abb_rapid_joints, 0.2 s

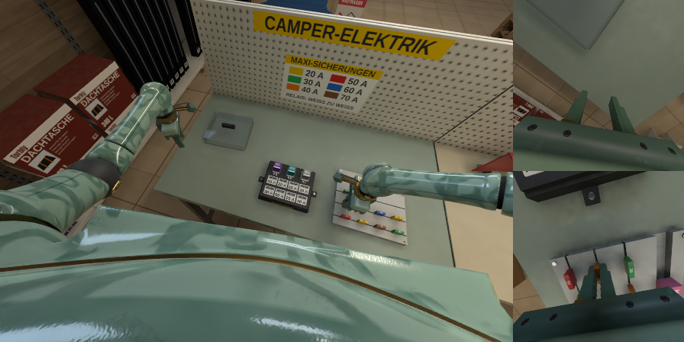R joints 66 47 -116 96 78 -57 -4, 348 -277 33, 0 1 -100, 99 -13 0, 8. L joints 32 29 -20 66 70 -110 -29, 482 384 96, 0 0 -100, -93 -37 0, 40. Torso joints 546. Base. Camera 82 11 685, 47 8 -88, 17 -99 0
T_ROB_R: MoveAbsJ [66.0,47.4,-116.5,95.8,77.7,-57.3,-4.0], vmax, fine, tool0;
T_ROB_R: g_MoveTo 7.8;
T_ROB_L: MoveAbsJ [32.1,29.4,-19.6,66.0,70.5,-110.5,-28.8], vmax, fine, tool0;
T_ROB_L: g_MoveTo 40.2;
Set_torso [546.3];
Set_base [0.0,0.0,0.0];

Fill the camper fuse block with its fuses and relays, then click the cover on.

T_ROB_R: MoveAbsJ [66.1,47.4,-116.5,95.9,77.7,-57.4,-4.0], vmax, fine, tool0;
T_ROB_R: g_MoveTo 0.0;
Set_base [0.0,-0.1,0.0];
